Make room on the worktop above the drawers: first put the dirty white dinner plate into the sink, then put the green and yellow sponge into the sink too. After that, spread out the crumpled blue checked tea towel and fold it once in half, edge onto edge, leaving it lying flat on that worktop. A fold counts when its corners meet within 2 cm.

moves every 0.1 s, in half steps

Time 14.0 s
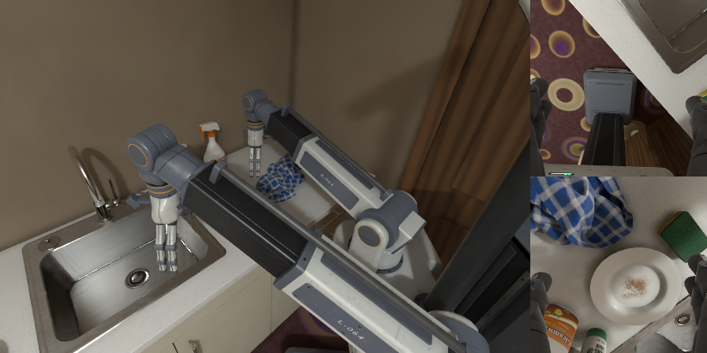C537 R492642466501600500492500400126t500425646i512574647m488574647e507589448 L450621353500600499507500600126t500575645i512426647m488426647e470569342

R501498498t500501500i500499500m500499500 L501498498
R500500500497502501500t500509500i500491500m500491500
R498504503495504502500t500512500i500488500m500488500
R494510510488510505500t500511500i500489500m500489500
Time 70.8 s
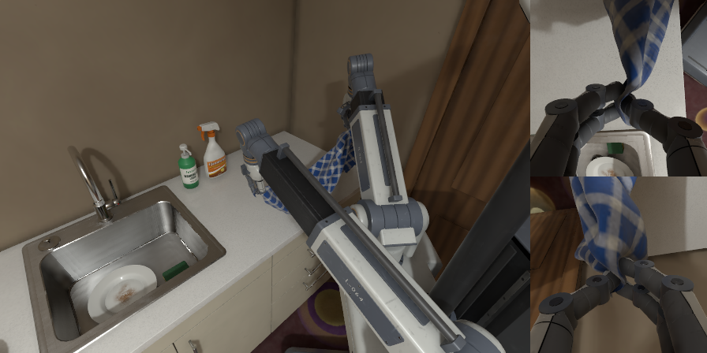C537 R583610477519595526439490579000t500494645i512506648m488503646e572569441 L494639423505597525546520413000t500508644i512498646m488497646e504589389

R544446515507510479500 L530392459518498487500i500525485
R544442515507510479500 L530392459518500487500
R545440514506510476500 L528392458520498488500
R543438513506512476500 L528392458520498488500
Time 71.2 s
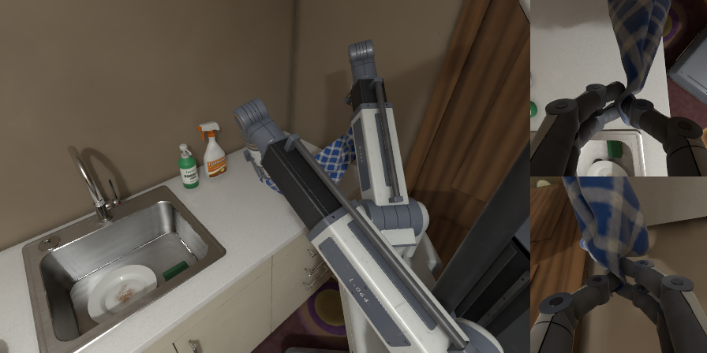C537 R592599480535589528444497583000t500494645i512506648m488503646e572561444 L500617415512592538549528417000t500508644i512498646m488497646e506573375

R543438510505512478500 L528394458520498488500
R543436510504510477500 L529394461520498488500
R542432507504510477500 L529394461520498488500
R540430506503512479500 L529392461518500487500
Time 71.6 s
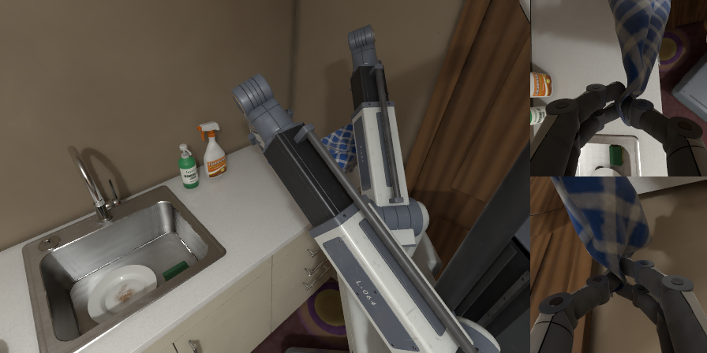C537 R601586482550582527450503587000t500494645i512506648m488503646e571553447 L505596408519584550553535422000t500508644i512498646m488497646e507559362

R539428503503512479500 L530392459518500487500
R539428503500512479500 L530392459521498487500
R537430503501512482500 L530398459520498488500
R538446501501508489500 L529418461516494493500
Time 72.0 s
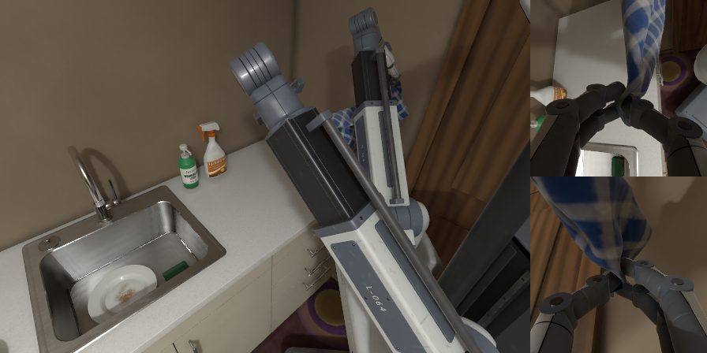C537 R609572483562575522458508590000t500494645i512506648m488502646e571544451 L511575400524575561557540428000t500508644i512498646m488497646e509546350

R536472497504502500500 L527448464509490500500
R526516494506492515500 L521500475500488509500
R515552494507482524500 L511546488490486515500
R507572495508478532500 L506572497484484516500
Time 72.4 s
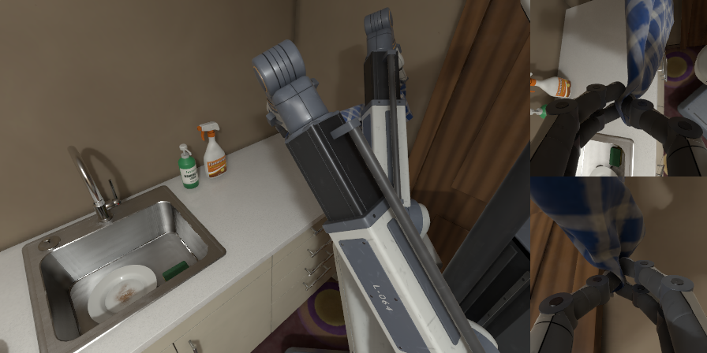C537 R613577483552581529451500587000t500494645i512506648m488502646e579544448 L514577396513578561560543433000t500508644i512498646m488497646e517545345

R505574496508476532500 L503576499483482518500
R503574495507476533500 L503576499485484519500
R499574497507478533500 L499576502485484519500
R487576516508480532500 L488576514483484518500
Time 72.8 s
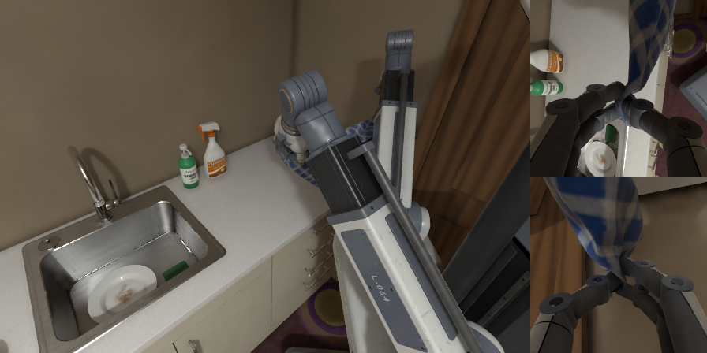C537 R613593483527588540440483578000t500494645i512506648m488503646e591555441 L514593397496585553562544435000t500508644i512498646m488497646e527556348

R470576534505480528500 L475574529483486518500
R447564555502484522500 L459564546486490513500
R433550568499490513500 L447550558490494510500
R425540577500494509500 L442540564492498507500
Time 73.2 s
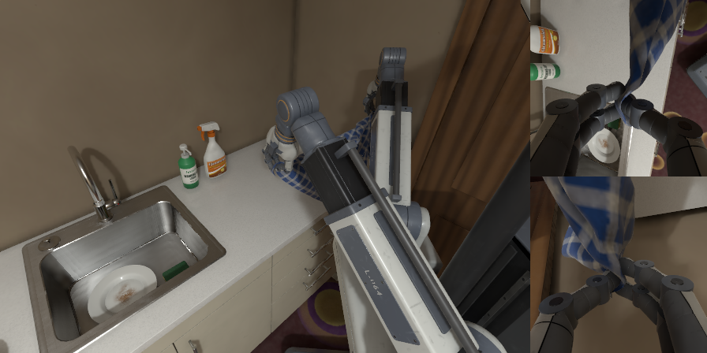C537 R602606495511590543436474572000t500494645i512506648m488503646e592565447 L505606407485588544562543435000t500508644i512498646m488497646e526565359

R425540577500496509500 L442538564492498507500
R426540576501496510500 L443538562494498506500
R425542573502494508500 L445538561496498507500
R426544571505494507500 L447538558496498507500
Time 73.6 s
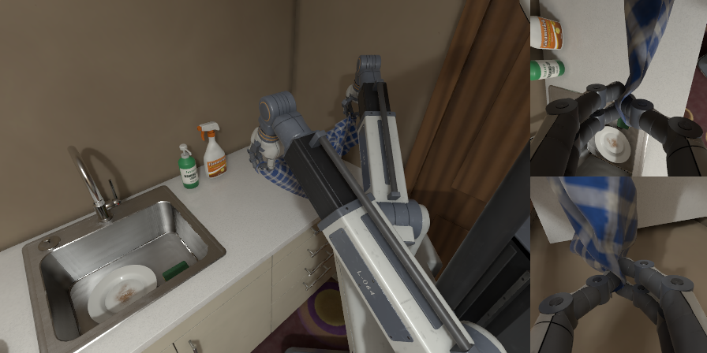C537 R587615511505590543435470570000t500494645i512506648m488503646e584571462 L494615420481590540561543434000t500507644i512498646m488497646e518570374

R426546571505494507500 L448538556498498508500
R427548569507496508500 L450538552502498508500
R428550568509496509500 L452536549505498507500
R427552565513496510500 L454534545507500508500
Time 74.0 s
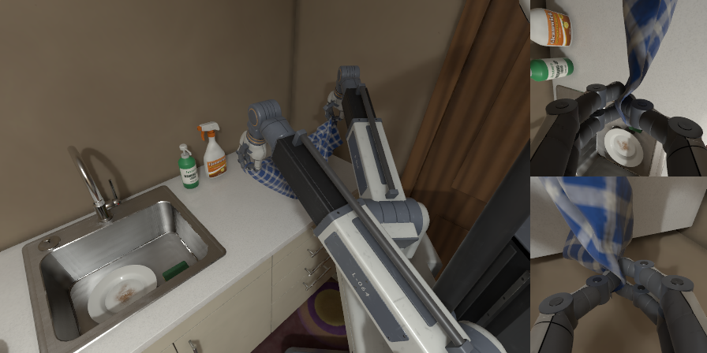C537 R574624525499588547435464567000t500494646i512506648m488503646e574580473 L485622430477589540560546434000t500507644i512498646m488497646e511576385

R428554563515498510500 L457534545509500509500
R428556563515498510500 L460536544511500509500
R428558563516498509500 L461534542511500509500
R427560562516498509500 L461534542513500510500
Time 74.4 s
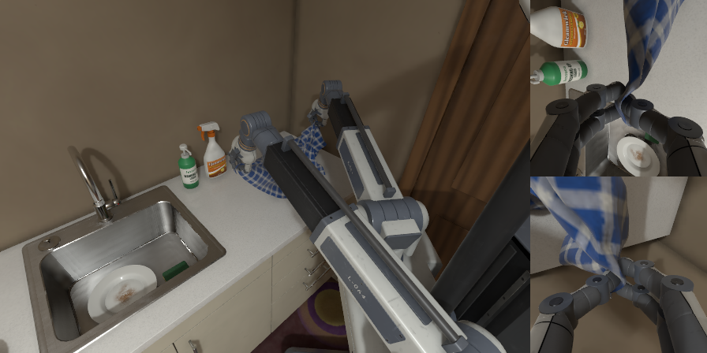C537 R557638541493583556437453561000t500494646i512506648m488502646e565592481 L475630441471584546557554438000t500508644i512498646m488497646e506584391

R429560561517498510500 L461534542513498510500
R429560561517498510500 L461534542513498510500
R429558561516498509500 L461534542511500509500
R429558561516498509500 L461536542511500509500
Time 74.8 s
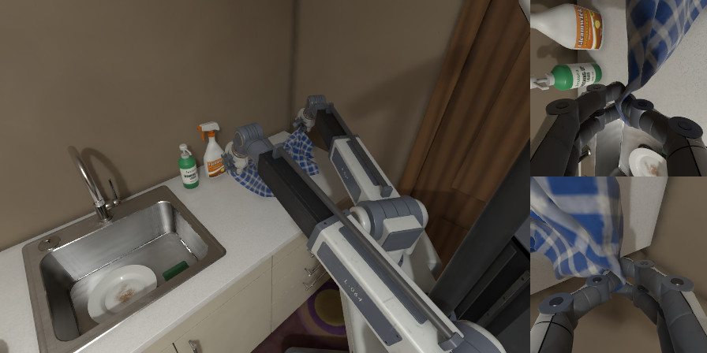C537 R545649553488576564439444556000t500494646i512506648m488503646e556606489 L468637450466578552554561443000t500508644i512498646m488498646e502594396

R429560561516498509500 L461534542513500510500
R431560562517498510500 L462534540513500510500
R429560561517496510500 L462534540511500509500
R431560562516496509500 L461534542511500509500
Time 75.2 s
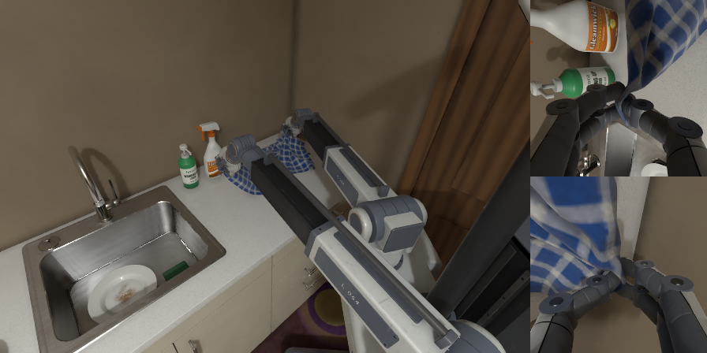C537 R528664568481567572442433546000t500494646i512506648m488503646e546621498 L459646460462571559550570448000t500508644i512498646m488498646e497603402

R429560561515498510500 L461534542513500510500
R432556561515498510500 L462532540513500510500
R438552555514498508500 L464530535511500509500
R452538542510498506500 L474522527509500505500
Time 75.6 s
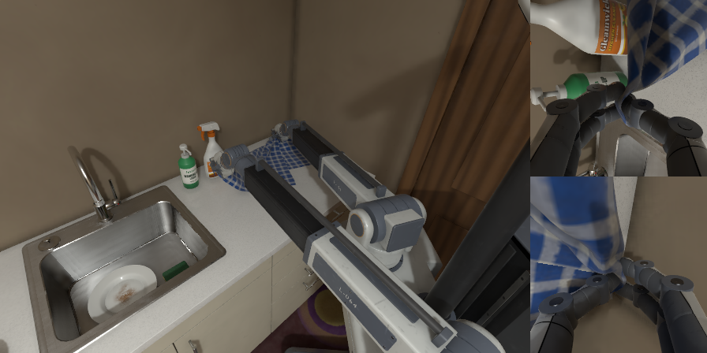C537 R515675581477558578445426539000t500494646i512506648m488503646e536636508 L451653469458564564546576454000t500508644i512498646m488498646e491613407

R469524526509500505500 L483514518505500503500
R484510512
hold
hold
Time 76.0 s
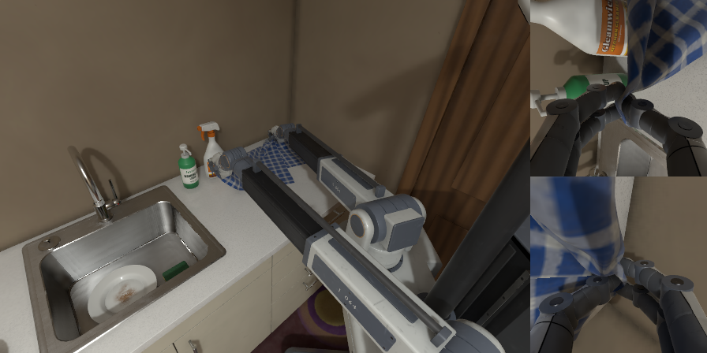C537 R512678584476556579446424537000t500494645i512506648m488503646e533641511 L450654471457563565545577455000t500508644i512498646m488498646e490616409

L501496498
hold
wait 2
R504494497
hold
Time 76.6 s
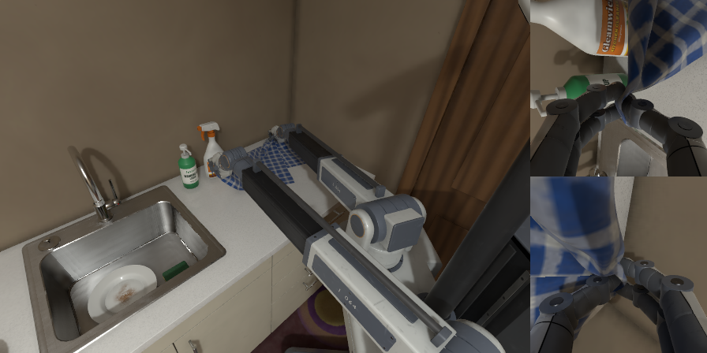C537 R512678584476556579446424537000t500494645i512506648m488503646e533641511 L450654471457563565545577455000t500508644i512498646m488498646e490616409

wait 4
Rt500532479i500471483
Rt500522486i500481489m500485491
Rt500500496i500500496m500504498
Rt500485500i500514498m500518500
Rt500482501i500517499m500520501
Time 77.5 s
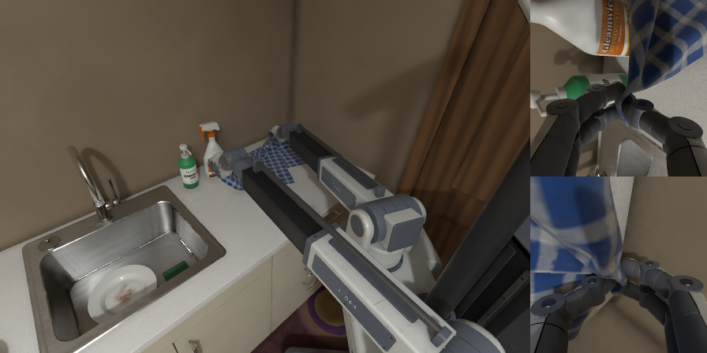C537 R512678584476556579446424537008t500487644i512512646m488512646e533640511 L450654471457563565545577455000t500508644i512498646m488498646e490616409

Rt500483501i500516500m500517501
Rt500493501i500507501m500507501
Rt500499500
R501494498t500497500i500503500m500503500
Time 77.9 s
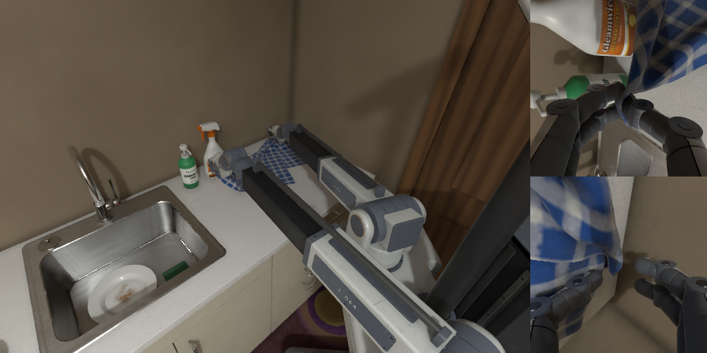C537 R512678584476556579446424537030t500476646i512523647m488523647e533640511 L450654471457563565545577455000t500508644i512498646m488498646e490616409

R502488492i500503500
R505476482
R511460467
R520448456496500500500t500499500i500502500m500502500
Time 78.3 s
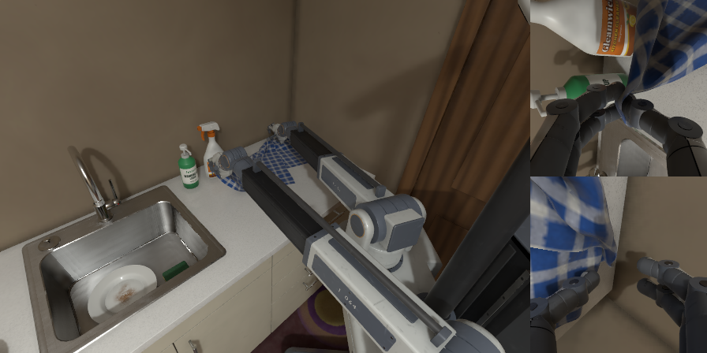C537 R513673580476556579446424537035t500473645i512525647m488526647e534637508 L450654471457563565545577455000t500508644i512498646m488498646e490616409

R534452448485504498500t500499500
R546464446474508497500
R550482450468512496500
R551492457463514496500
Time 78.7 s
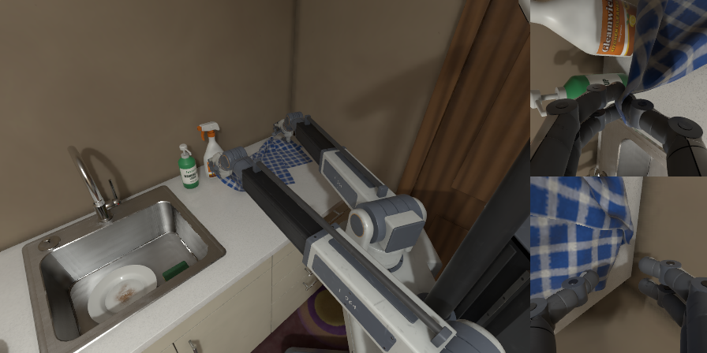C537 R522667569482570569448433553038t500472645i512527647m488527647e539625502 L450654471457563565545577455000t500508644i512498646m488498646e490616409

R554498461462514495500
R554502461462512495500
R553502463462512495500
R553502463463512493500
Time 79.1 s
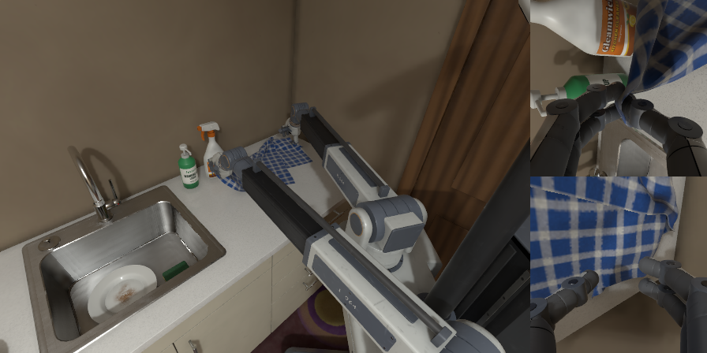C537 R532668562488584552451449571038t500472645i512527647m488527647e544618505 L450654471457563565545577455000t500508644i512498646m488498646e490616409

R553502463463512493500
R551502462463514496500
R553502463462514495500
R553502463462512495500
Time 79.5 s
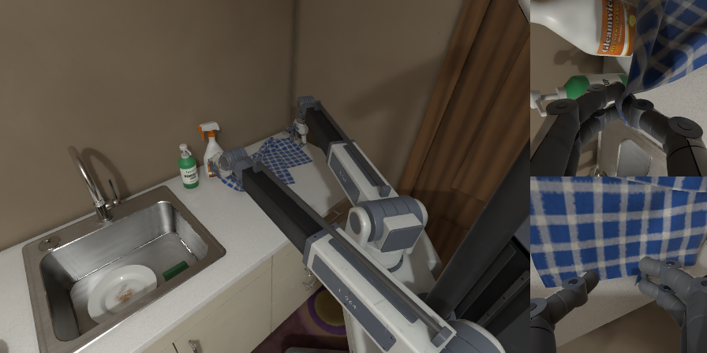C537 R543670552496596526458475587038t500472645i512527647m488527647e549613511 L450654471457563565545577455000t500508644i512498646m488498646e490616409

R550502464463512496500
R546502466468512496500
R535500474475508495500
R524500481483506497500
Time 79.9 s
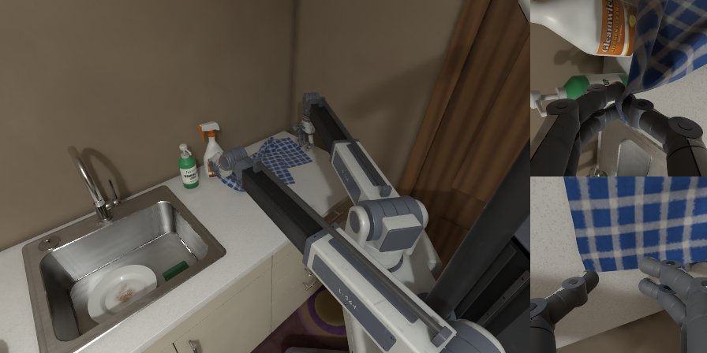C537 R552671546499600506464494593038t500472645i512527647m488527647e554612517 L450654471457563565545577455000t500508644i512498646m488498646e490616409

R512498491
R505498496
R501498498498500499500
hold
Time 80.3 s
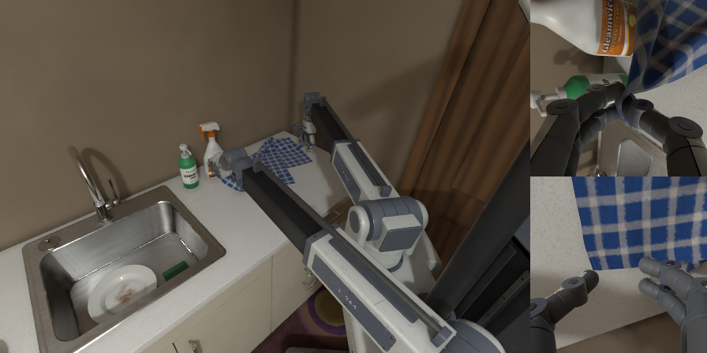C537 R553671545500600503465497594038t500472645i512527647m488527647e556612518 L450654471457563565545577455000t500508644i512498646m488498646e490616409

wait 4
R499496497
hold
hold
hold
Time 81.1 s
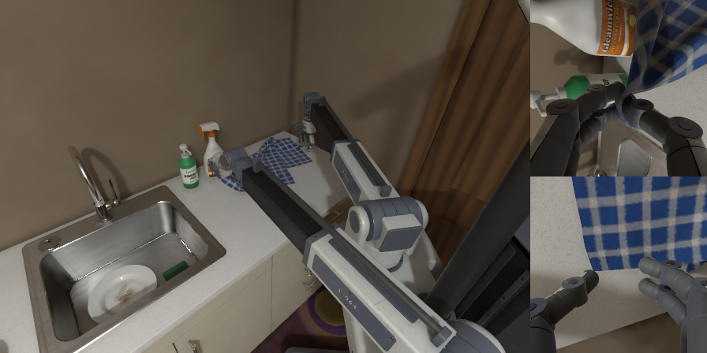C537 R552671545500600503465497594038t500472645i512527647m488527647e555612518 L450654471457563565545577455000t500508644i512498646m488498646e490616409

R500504496
R501514494
R500528491502498501500
R499540493
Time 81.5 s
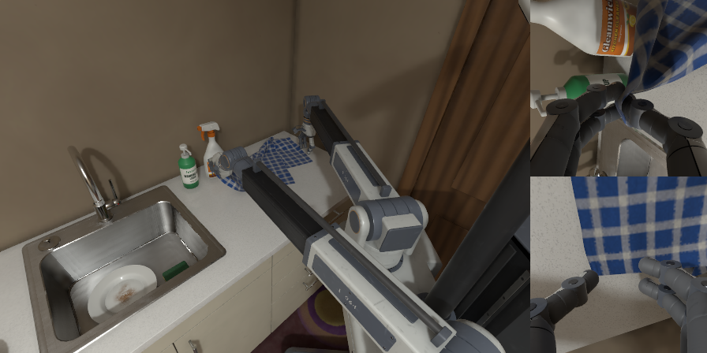C537 R552675544499600504465496593038t500472645i512527647m488527647e555614517 L450654471457563565545577455000t500508644i512498646m488498646e490616409

R497548501502498501500
R497548510
R498538508500498500500
R498526503
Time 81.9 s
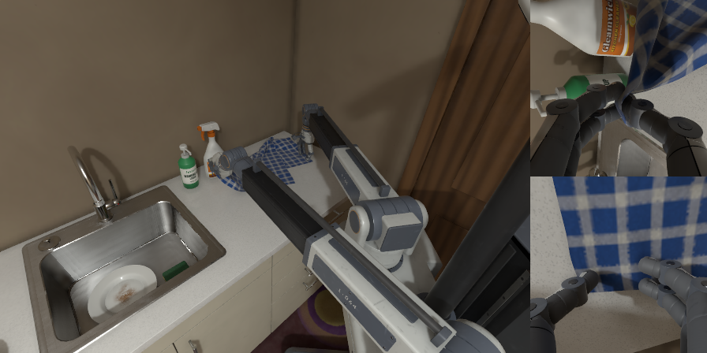C537 R552685546499600504463496593038t500472645i512527647m488527647e555623518 L450654471457563565545577455000t500508644i512498646m488498646e490616409

R500514500
R501508498
hold
hold
R501506498503500499500t500499501
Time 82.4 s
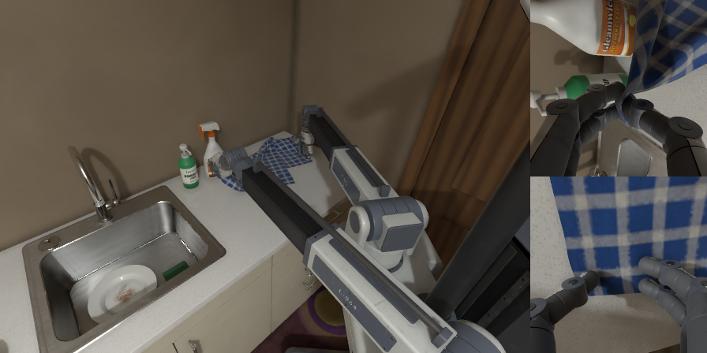C537 R552686546500600504463496593037t500473645i512527647m488527647e555624519 L450654471457562565545577455000t500508644i512498646m488498646e490616409

Rt500503501i500495500m500495500
hold
Rt500504501i500495500m500495500
R500506500t500504500i500495500m500495500
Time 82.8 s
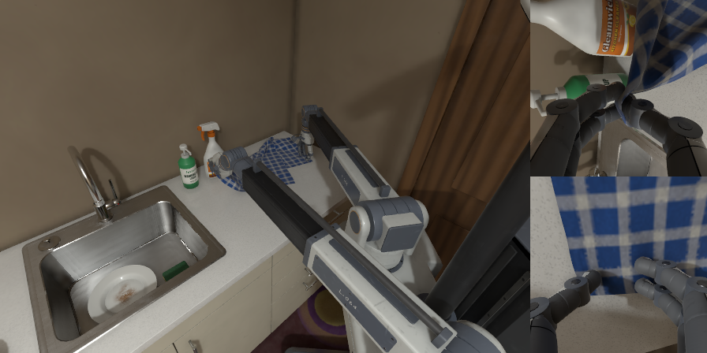C537 R552686546500600504463496593030t500475645i512523647m488523647e554624518 L450654471457562565545577455000t500508644i512498646m488498646e490616410

Rt500504500i500495500m500495500
Rt500504500i500495500m500495500
Ri500495500m500495500
Rt500503501i500495500m500495500
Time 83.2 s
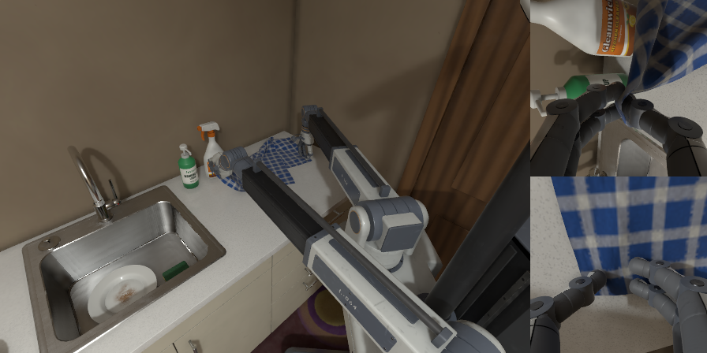C537 R552686546500600504463496593020t500480645i512517647m488517647e554624518 L450654471457563565545577455000t500508644i512498646m488498646e490616410

Rt500503501i500495500m500495500
Rt500503501i500495500m500495500
Rt500503501i500495500m500495500
Rt500503501i500495500m500495500
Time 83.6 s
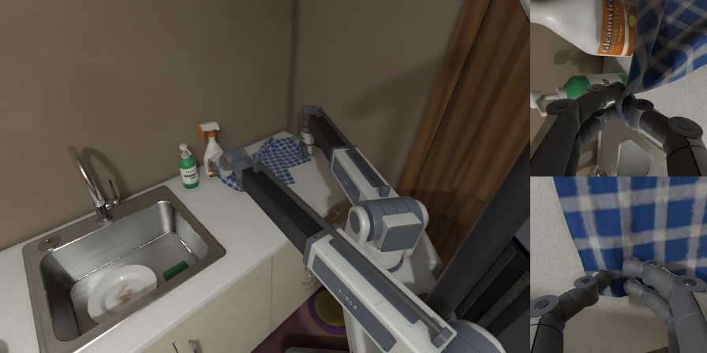C537 R552686546500600504463496593010t500485645i512512647m488512647e554624518 L450654471457562565545577455000t500508644i512498646m488498646e490616410

Rt500503501i500495500m500495500
Rt500503501i500495500m500494500
Rt500504501i500495500m500494500
Rt500504500i500494499m500493499
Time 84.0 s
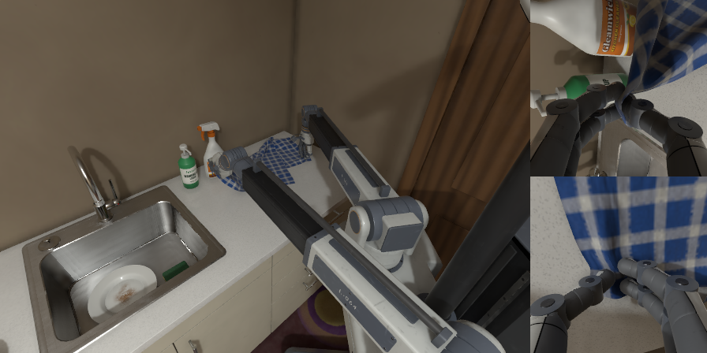C537 R552686546500600505463496593002t500488645i512507647m488508648e554624518 L450654471457563565545577455000t500508644i512498646m488498646e490616410

Rt500499500i500493499m500492499
Rt500504498i500495498m500494497
Rt500517492i500486493m500485492
Rt500528484i500478487m500478487
Rt500531480i500475485m500474484
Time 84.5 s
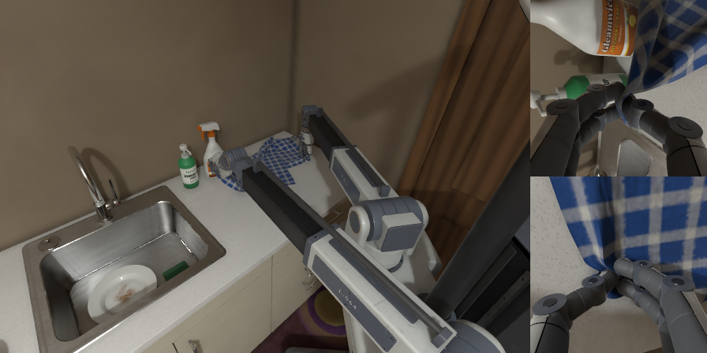C537 R552686546500600505463495593000t500493643i512504646m488505647e554624518 L450654471457563565545577455000t500508644i512498646m488498646e490616410

Rt500527482
hold
Rt500526483
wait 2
R505490498500498500500 L507488492498500499500
